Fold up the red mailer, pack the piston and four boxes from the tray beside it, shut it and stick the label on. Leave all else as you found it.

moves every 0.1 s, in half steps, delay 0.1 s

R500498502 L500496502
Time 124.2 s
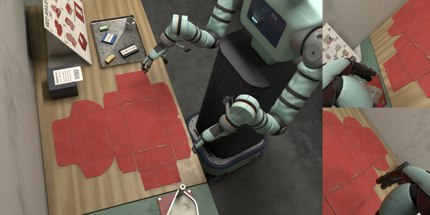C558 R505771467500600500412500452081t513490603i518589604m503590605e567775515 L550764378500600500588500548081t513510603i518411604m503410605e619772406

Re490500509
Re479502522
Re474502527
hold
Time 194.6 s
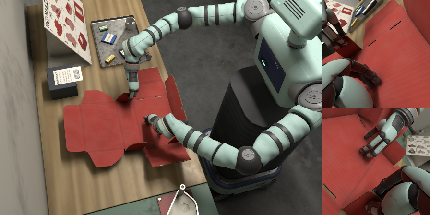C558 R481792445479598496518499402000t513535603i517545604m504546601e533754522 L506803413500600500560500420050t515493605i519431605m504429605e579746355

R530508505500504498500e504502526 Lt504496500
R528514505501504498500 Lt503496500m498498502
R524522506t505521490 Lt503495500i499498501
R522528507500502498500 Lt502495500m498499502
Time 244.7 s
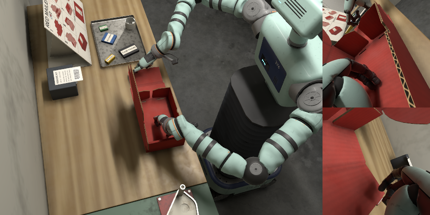C558 R490800484473595514420486442030t510510591i513568591m505536563e548751559 L515804412498600500556501417048t512493603i517433605m503432605e587757351

R509468469
R509470469t510502498
R501474487t511502498
R500480510496500499500
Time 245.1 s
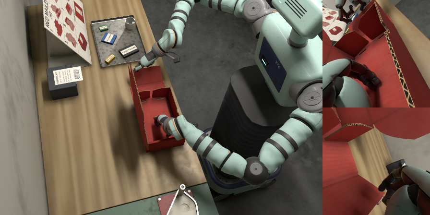C558 R491793480473595514420486441028t511511591i513568591m505536563e546749557 L515804412498600500556501417049t512493603i517432605m503432605e587757351

R527484516480494501500t508500499
R559486514464488503500t497499500
R580494509455484503500t494498501
R585508504457484502500t493499500
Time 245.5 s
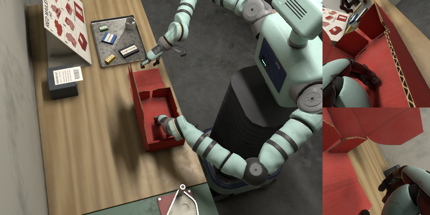C558 R500790482471596494424473440027t519512590i513568591m505536563e553746566 L515804412498600500556501417049t512492603i517432605m504431605e587757351

R569526495473488500500t496499500e548516536
R546536487490494500500e521530509
R522526488
R507508494
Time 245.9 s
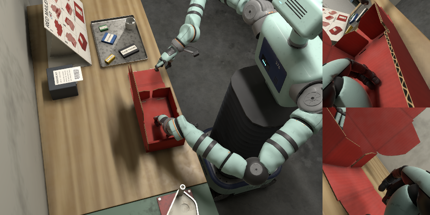C558 R513796481471593477429463440028t513511590i513568591m505536563e563749574 L515804412498600500556501417049t512492603i517432605m503431605e587757351

hold
hold
R491518513
R484538527
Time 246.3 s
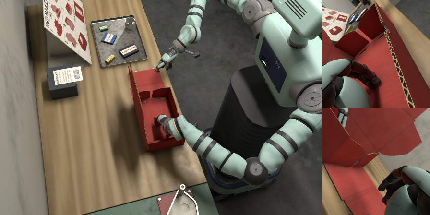C558 R513797481471593476429463440028t513511590i513568591m505536563e564750574 L515804412498600500556501417049t512492603i517432605m503431605e587757351

R482540529
R481534523
R476520510
R473508498
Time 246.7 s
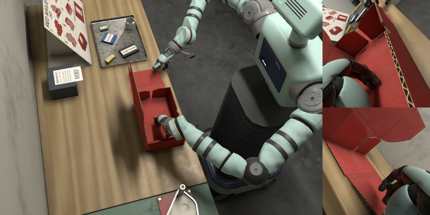C558 R509805487471593476429463440028t513511590i513568591m505536563e567752576 L515804412498600500556501417049t512493603i517432605m503431605e587757351

R471502491
R470500487
R480494478
R494488468
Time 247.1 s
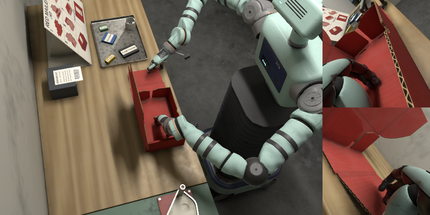C558 R503805485471593477429463440029t513511590i513568591m505536563e563753574 L515804412498600500556501417049t512492603i517432605m503431605e587757351

R505484462500500500500
R508480457
R508466459503496497500
R509448463505492495500
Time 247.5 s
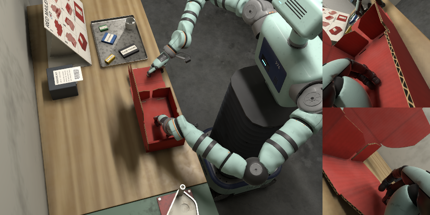C558 R504801477472593477429463440029t513511590i513568591m505536563e559755570 L515804412498600500556501417049t512493603i517432605m503431605e587757351

R512436456504492493500
R513430445506492492500e455458468
R516434430506492492500e449468453
R519446417506492492500e445486437
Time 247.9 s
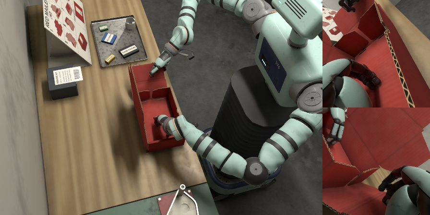C558 R508788467477595480431469434029t510511591i513568591m505536563e551748564 L515804412498600500556501417048t512493603i517432605m503431605e587757351

R520464406506490492500t504501500e444498425
R523480410504490493500
R526490446503494495500
R533494490501496496500
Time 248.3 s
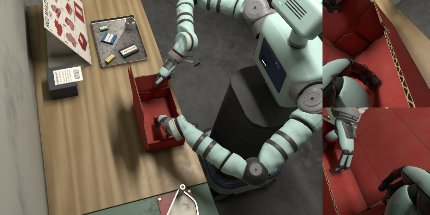C558 R513781450482597483434475429030t508510591i513568591m505537563e540747549 L515804412498600500556501417048t512493603i517432605m503431605e587757351

R533482519t509502499
R525464535
R498452550500496500500t506501499
R469452565500488498500t500499500
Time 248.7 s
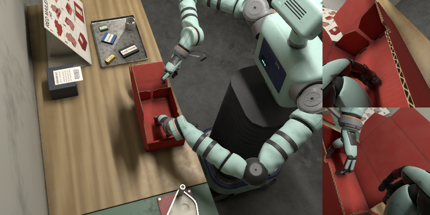C558 R518774457484597482436476427028t516512590i513568591m505536563e543740556 L515804412498600500556501417049t512492603i518432605m503430605e587757350

R447466585501482498500t498499500
R436482600501478498500t497499500
R437490602500478498500
R439492595498480500500
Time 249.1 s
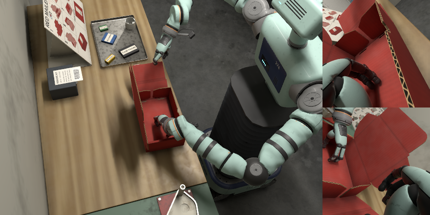C558 R507769475488597481446477419028t514511590i513568591m505536563e553730567 L515804412498600500556501417049t512492603i518432605m503431605e587757350

R451492576500484502500
R464494554500488500500
R482496527
R493500506502498500500
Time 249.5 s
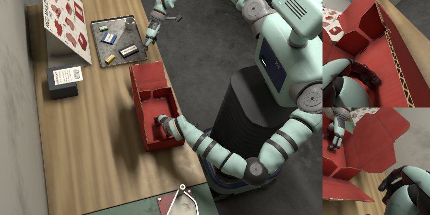C558 R498768490489597478455475414028t513511590i513568591m505536563e560727573 L515804412498600500556501417049t512493603i518432605m503431605e587757350

R500500498
hold
hold
Rt500499503i500502504m500500503
Rt502493509i501509511m499504518
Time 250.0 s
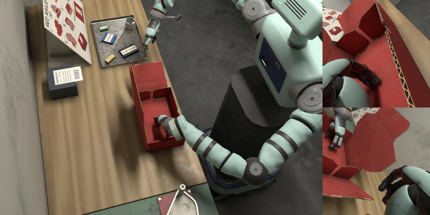C558 R498768491489597479456476414029t513511590i513568591m505536563e560727574 L515804412498600500556501417049t512493603i518432605m503431605e587757350

Rt500486513i502517513m498523536
Rt499481510i503519508m499544539
Ri504510503m499545526
Rt500491501i502504500m500531509
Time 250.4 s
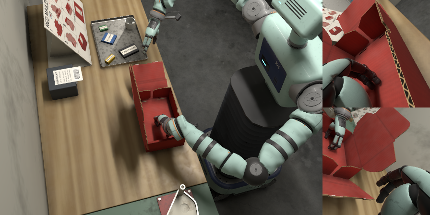C558 R498768490489597479456476414075t513493604i516589604m504572605e560727574 L515804412498600500556501417049t512493603i518432605m503431605e587757350

Rt500497500i502500500m500515500
Rm500509499
R496502499498498500500t500504501i501497501m500499499
R489522505494488501500t500509501i500493500m500491499
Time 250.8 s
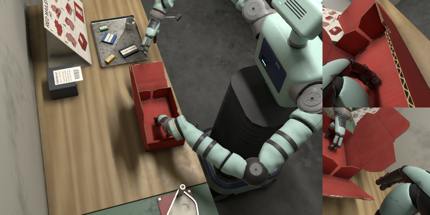C558 R498768490489597479456476414081t513490604i517587605m504587606e560727573 L515804412498600500556501417049t512493603i518432605m503431605e587757350

R484542512489480505500t500513501i500490500m500489500
R483550514487480505500t500513500i500491499m500489500
R486552512491484504500t500504500i500492499m500495500
R493552504495490503500t500504500m500495500
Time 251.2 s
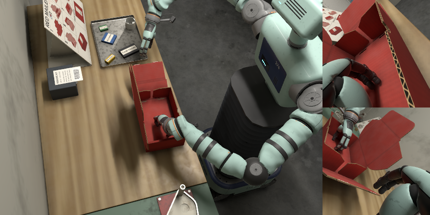C558 R495777493489595470468468411059t513504605i517576605m504575605e560735574 L515804412498600500556501417049t512493603i518432605m503431605e587757350

R498552499t500504500i500497500m500498500
R498552499t500510500i500496501m500497500
R500546498t500501500i500499500m500499500
R500528498i500501500
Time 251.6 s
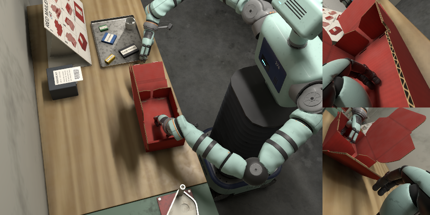C558 R494789493489594468471466410049t513509605i517571605m504572605e560744573 L515804412498600500556501417049t512493603i518432605m503431605e587757350

Ri500502500
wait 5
R499498496
hold
hold
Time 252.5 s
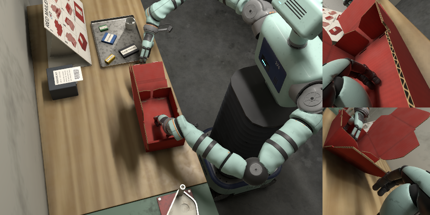C558 R494791493489594468471466410053t513506605i517572605m504572605e560746572 L515804412498600500556501417049t512493603i518432605m503431605e587757350

R500498498
hold
R502498483500496500500
R506496459500492500500e482500484
R510496442501488498500
R511496436502486500500
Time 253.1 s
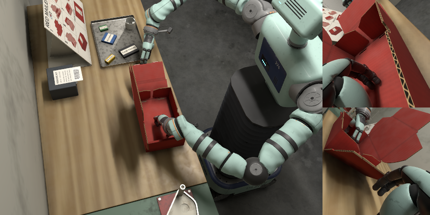C558 R495791489490594467474466410053t513506605i517572605m504572605e558746571 L515804412498600500556501417049t512493603i518432605m503431605e587757351

R511498436500484500500
R509498436500482500500
R507500438500480500500
R506502441500476500500
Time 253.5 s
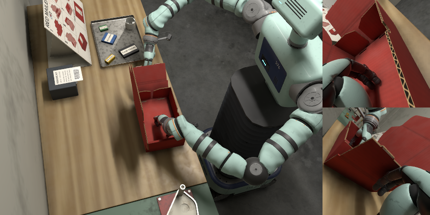C558 R498790476495594467485467407053t513506605i517572605m504572605e551749563 L515804412498600500556501417049t512493603i518432605m503431605e587757351

R505502443500472500500m500501500
R504500450500472500500
R502492458500476500500
R501480469500482500500
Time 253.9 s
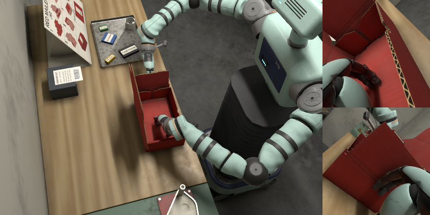C558 R499791464501594466504466406053t513506605i517572605m504572605e544754553 L515804412498600500556501417049t512493603i518432605m503431605e587757351

R502472473500488500500
R503470470
R506482468m500505500e488486484
R510500465502498500500
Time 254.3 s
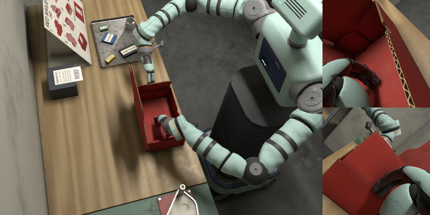C558 R500786458505594466513466407050t513506605i517569605m504568605e541753547 L515804412498600500556501417049t512493603i518433605m503431605e587757351

R513514462504496499500i501509500m500507501
R516522457506494499500i501513500m500508501
R519528458511496501500i502516501
R516524465516498504500i501509500m500499500
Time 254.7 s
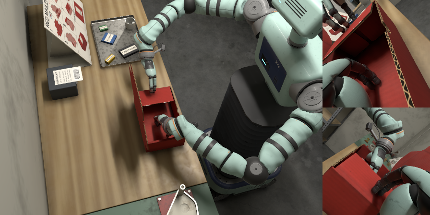C558 R503787451506595468516468407053t513506605i517570605m504574605e538752542 L515804412498600500556501417049t512493603i518433605m503431605e587757351

R511516477513500503500i501500500
Ri500496500m500497500
R500502498502500500500m500498500
R500502500502500500500i499497500m500498500
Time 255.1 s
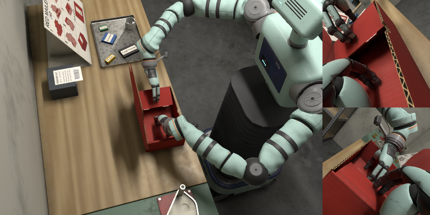C558 R505790446504597476517476405056t513506605i518575605m503574605e537752538 L515804412498600500556501417049t512492603i518432605m504430605e587757351

hold
Rm500497500
hold
R498502500502500501500t500504500i500495500m501500500
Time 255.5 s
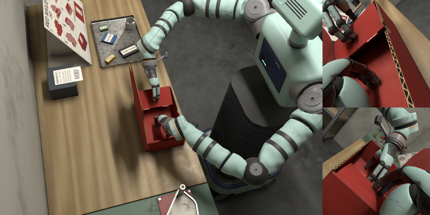C558 R505791446504597476517476404054t513506605i518572605m503573605e536752538 L515804412498600500556501417049t512492603i518432605m504430605e587757351

R498502500503500505500m500501500
R496504501504498509500t500504500i500495500
R497504503507498511500t500504500i500501500
R497504503506500509500t500504500i500501500
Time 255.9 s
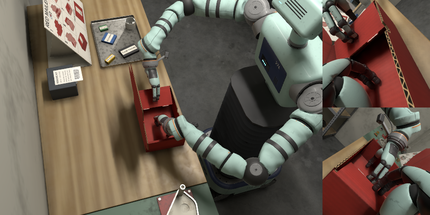C558 R505791447500598478519479404050t513509605i518570605m503573605e536751539 L515804412498600500556501417049t512492603i518432605m504430605e587757351

R497506503504500509500t500504500i500499500
R497506503505500511500t500504500i500499500
R497506503507500511500t499504500i500499500
R495506505506498509500t499504500
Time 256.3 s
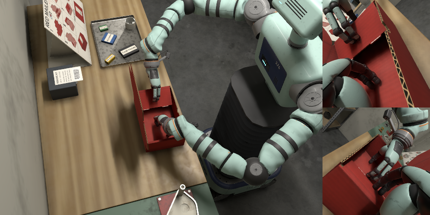C558 R505792447491598483520485403047t513514605i518573605m503574605e536749540 L515804412498600500556501417049t512492603i518432605m504430605e587757351

R495506505506498509500t500504500
R497506503507500511500i499499500
R497506503505500511500t500504500
R497504503503500512500
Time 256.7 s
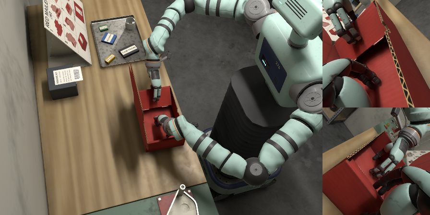C558 R504793448485598486522490403044t513518605i518575605m503574605e536749540 L515804412498600500556501417049t512492603i518432605m504430605e587757351

R496504501502500510500t500503499
R498504500500500510500t500503499
R498504500499500511500t500503500
R498506500499502511500t500501500
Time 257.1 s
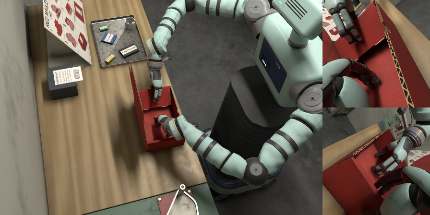C558 R504794449477596487523493403041t513521604i518575605m503574605e537748541 L515804412498600500556501417049t512492603i518432605m504430605e587757351

R498506500499502511500t500501500
R498506500499500513500t500502500
R500504500499500513500
R500504500499500511500
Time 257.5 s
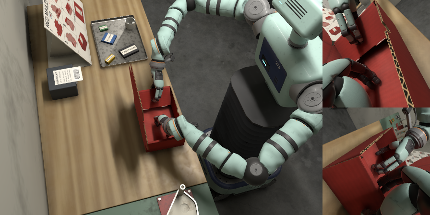C558 R504794449468594486523493403039t513523604i518575605m503573605e538749543 L515804412498600500556501417049t512492603i518432605m504430605e587757351

R498506500499500511500t500502500e502500508
R498506499499500511500
R500504498499500511500
R500504500499500511500
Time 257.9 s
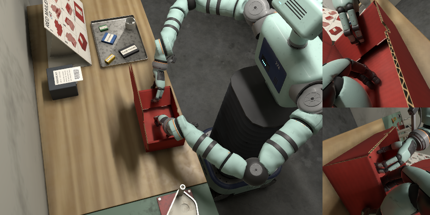C558 R504795449461591484524494403037t513525604i517575605m503573605e539749545 L515804412498600500556501417049t512492603i518432605m504430605e587757350

R500504500499500511500t500504499i500493501m500497500
R498504499497500511500
R500506498497500511500
R500504498499502511500t500504499
